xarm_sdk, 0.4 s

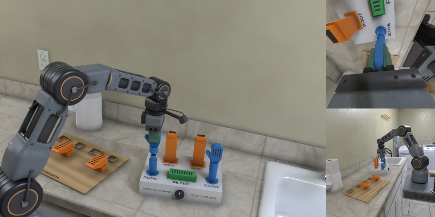R 495 -221 218, 0 -1 -100, -98 -21 0, 15. Base. Camera -450 -578 809, 85 30 -42, 36 -93 6
arm.set_servo_cartesian([495.4, -221.1, 218.3, -179.9, -0.5, -77.6])
arm.set_gripper_position(136)
base.move(0.0, 0.0, 0.0)

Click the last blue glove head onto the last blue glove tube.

arm.set_servo_cartesian([494.5, -220.6, 216.0, -179.9, -0.5, -77.4])
arm.set_gripper_position(55)
base.move(0.1, 0.0, 0.0)
